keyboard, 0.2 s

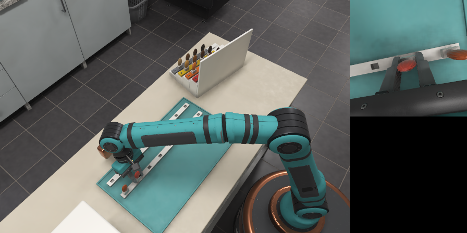R -141 1054 470, 27 94 -21, -62 0 -78, 25. Base. Camera 1096, 0 81 58, 100 0 0

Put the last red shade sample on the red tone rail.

> d1 r12 w2 x8
